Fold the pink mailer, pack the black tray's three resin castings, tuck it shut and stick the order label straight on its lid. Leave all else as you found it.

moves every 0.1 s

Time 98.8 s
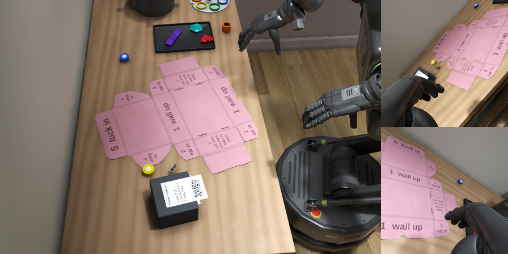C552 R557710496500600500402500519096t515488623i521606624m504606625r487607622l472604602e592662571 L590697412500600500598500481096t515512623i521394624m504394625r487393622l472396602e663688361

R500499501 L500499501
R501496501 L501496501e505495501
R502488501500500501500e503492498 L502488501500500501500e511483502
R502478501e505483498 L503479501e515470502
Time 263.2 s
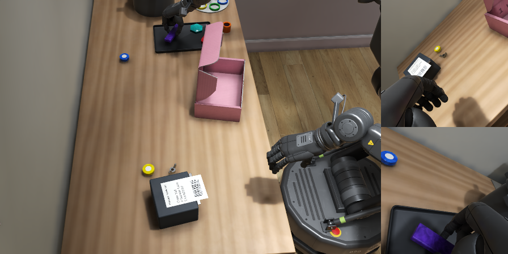C552 R486747568500600500410500543010t515530624i515566625m506544564r490541557l478541552e587693565 L567723398500600500599500486060t515491624i521416625m504416625r487415622l473413609e648677339

R522477491500493500500r500501499e518493534
R535486486500490499500e527498543
R545490483500487499500e532499545
R551489480500485500500m500501499r499502499e535498543
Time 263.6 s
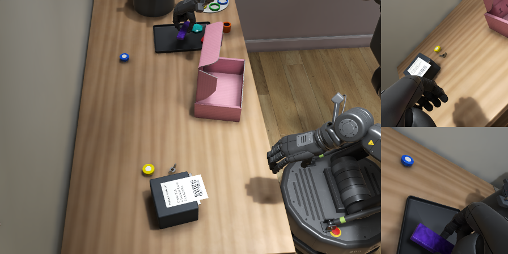C552 R499741563500600501405500530010t515530624i515566625m506544563r490542556l478541552e596691580 L567723398500600500599500486060t515491624i521416625m504416625r487415622l473413609e648677339

R556488477500483500500e537495541
R557488476499482499500
R556488476499482499500
R555487477499482499500
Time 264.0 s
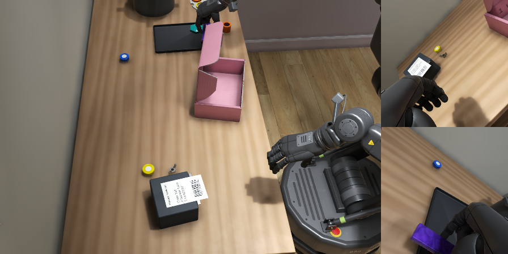C552 R520737554499600501400499507010t515530624i515566625m506545562r490543556l478541551e610689594 L567723398500600500599500486060t515491624i521416625m504416625r487415622l473413609e648677339

R556487476499482499500
R557487476499482499500
R554488473499483499500
R550488468500483499500
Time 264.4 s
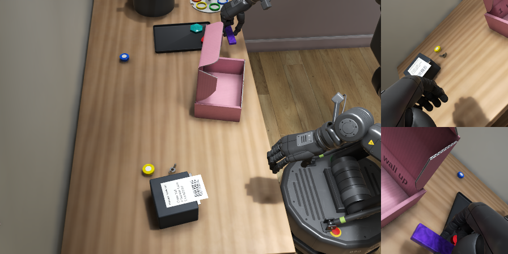C552 R541732544500600500401500484010t515530624i515566625m506545562r490543556l478541551e622686602 L567723398500600500599500486060t515491624i521416625m504416625r487415622l473413609e648677339

R537492458500482499500e502495502
R522495448500482499500
R509498441499482499500
R503499438499483500500
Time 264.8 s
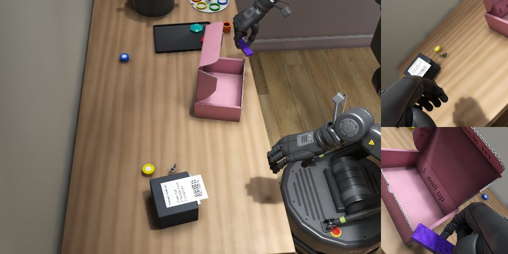C552 R549731525500600500408500462010t515530624i515566625m506545562r490543556l478541551e618686600 L568723398500600500599500486060t515491624i521416625m504416625r487415622l473413609e648677339

R497500439499483500500
R490500440500483500500
R484500442500485500500e458506461
R481500444500488500500
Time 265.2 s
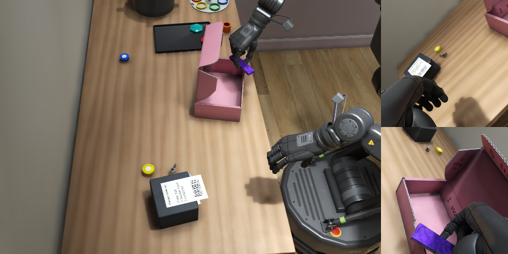C552 R545731501501600500418501443010t515530624i515566625m506545562r490543556l478541551e602690587 L567723398500600500599500486060t515491624i521416625m504416625r487415622l473413609e648677339

R478502445499492500500
R476504447
R471513457
R466525471500500501500
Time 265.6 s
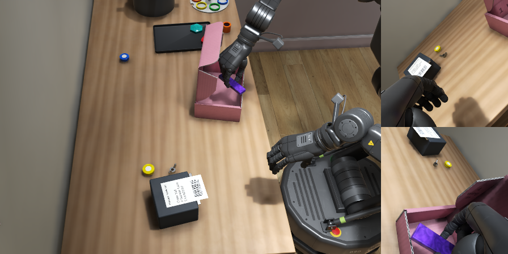C552 R535735482501600500421501439010t515530624i515566625m506545562r490543556l478541551e589693570 L567723398500600500599500486060t515491624i521416625m504416625r487415622l473413609e648677339

R471540486
R482551496e500521486
R493547501e504519494
R498533503
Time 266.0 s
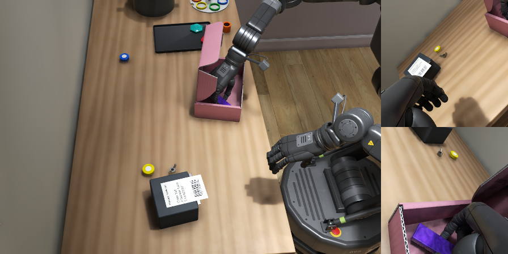C552 R528752480501600500421501439010t515530624i515566625m506545562r490543556l478541551e588700562 L567723398500600500599500486060t515491624i521416625m504416625r487415622l473413609e648677339

R501516502
R501506502
hold
hold
Rt502515496i502485496
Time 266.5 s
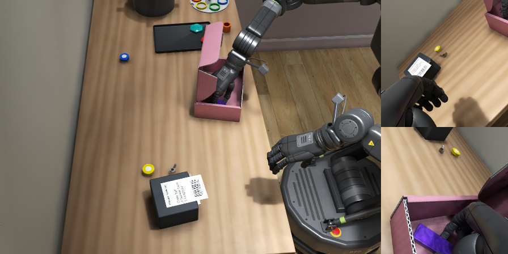C552 R528755480500600500421500439010t515530624i515566625m506545562r490543556l478541551e588702562 L567723398500600500599500486060t515491624i521416625m504416625r487415622l473413609e648677339

Rt501507498i501493498
Rt500499500i500501500
hold
Rt500499500i500502500
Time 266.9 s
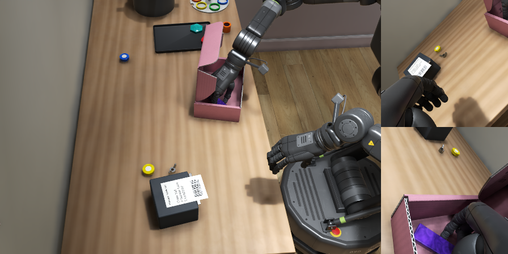C552 R528755480500600500421500439013t515528624i515567625m506545562r490543556l478541551e588702562 L567723398500600500599500486060t515491624i521416625m504416625r487415622l473413609e648677339

Rt500498500i500502500
Rt500496500i500504500
Rt500489500i500511500m500499505r500498504l500499502
Rt500481500i500519500m500499506l501498505
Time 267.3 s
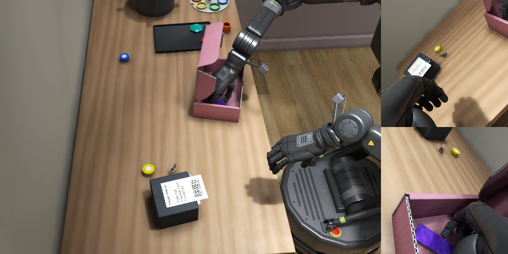C552 R528755480500600500421500439022t515521624i515573625m506545565r490542558l478541552e588702562 L567723398500600500599500486060t515491624i521416625m504416625r487415622l473413609e648677339

Rt500475499i500525499m500500506r500498507
Rt500485499i500523498m500500506r500500504l500499502
Rt500495500i500516498m500500505r500500502l500500502
Rt500502500i500500501m500499505r500500502
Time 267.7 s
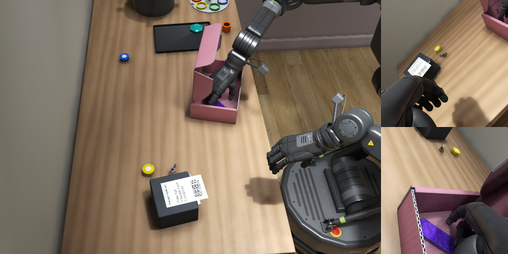C552 R528755480500600500421500439053t515503624i515599624m506544572r490541562l478539557e588702562 L567723398500600500599500486060t515491624i521416625m504416625r487415622l473413609e648677339

Ri500491502r500500502
R501497501t501503500i500489501r500500502l501500502
R501488501t500501500i500493500r500500502
R501476501
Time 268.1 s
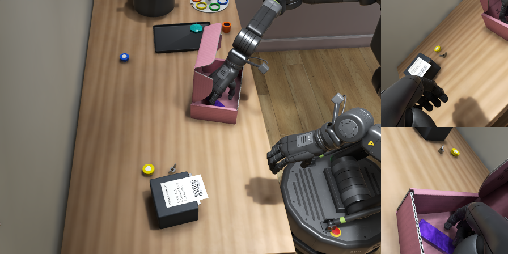C552 R528753480500600500421500439045t515506624i515588625m506544574r490541565l479539559e588702562 L567723398500600500599500486060t515491624i521416625m504416625r487415622l473413609e648677339

R505460501l500500501
R510450502r500499501
R521452509
R532463519e509482528
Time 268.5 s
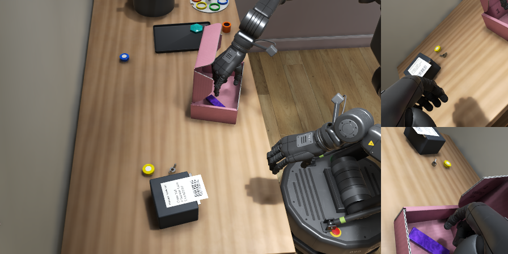C552 R533736482500600500421500439045t515506624i515588625m506544574r490540566l478539559e588695566 L567723398500600500599500486060t515491624i521416625m504416625r487415622l473413609e648677339

R536478533500501500500
R532488545500503500500
R527494553500506499500
R524497556500509499500
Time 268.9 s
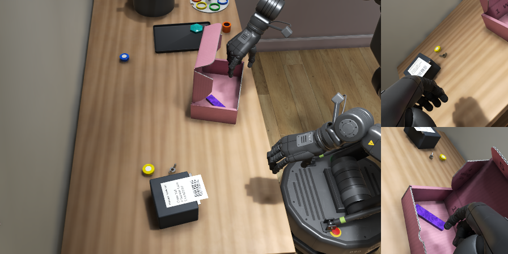C552 R545731499500600500418500443045t515506624i515587625m506544574r490540566l478539559e597691582 L567723398500600500599500486060t515491624i521416625m504416625r487415622l473413609e648677339

R521499557500511499500
R518499558500512500500
R512499558500512500500e542487534
R506499559500512500500
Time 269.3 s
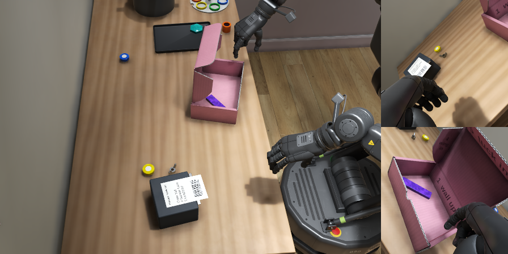C552 R551731521499600500410499457045t515506624i515587625m506544574r490540566l478539559e613688597 L567723398500600500599500486060t515491624i521416625m504416625r487415622l473413609e648677339

R499499559500512499500
R495500559500512499500
R486501556500512500500
R477502553500512500500
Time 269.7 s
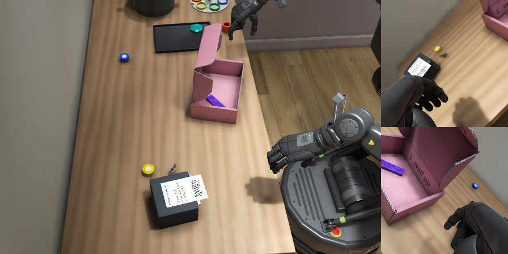C552 R547731543500600499404500472045t515506624i515587625m506544574r490540566l478539559e626684605 L568723398500600500599500486060t515491624i521416625m504416625r487415622l473413609e648677339

R469503549501512500500
R464504545501511500500
R461504543500512500500
R461504543500512500500
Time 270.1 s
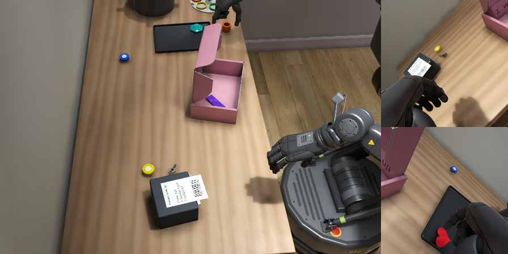C552 R533733561501600499401501487045t515506624i515587625m506544574r490540566l478539559e626685605 L567723398500600500599500486060t515491624i521416625m504416625r487415622l473413609e648677339

R461504544500512500500e483501492
R461504544501512501500
R461503543501511501500
R461503543501511501500
